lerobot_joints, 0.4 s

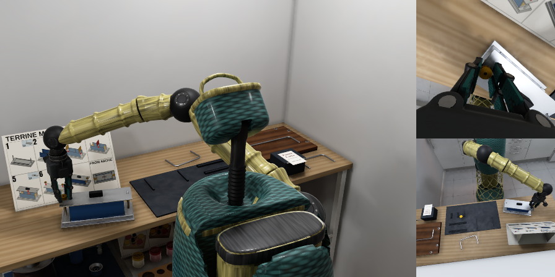R joints 120 -16 58 66 136 70 55, 718 365 114, 0 1 -100, 18 -98 -1, 25. Torso joints 593. Base. Camera -885 509 1073, 82 -38 -43, -41 -91 1
{"j1.pos": 119.6, "j2.pos": -16.4, "j3.pos": 57.7, "j4.pos": 66.3, "j5.pos": 135.7, "j6.pos": 69.6, "j7.pos": 55.2, "grip.pos": 22, "t1.pos": 592.8, "forward.pos": 0.0, "left.pos": 0.0, "turn_left.pos": 0.0}

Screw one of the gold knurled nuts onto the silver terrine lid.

{"j1.pos": 123.2, "j2.pos": -18.9, "j3.pos": 51.8, "j4.pos": 66.3, "j5.pos": 143.7, "j6.pos": 66.9, "j7.pos": 96.6, "grip.pos": 0, "t1.pos": 592.5, "forward.pos": -0.1, "left.pos": 0.0, "turn_left.pos": 0.0}
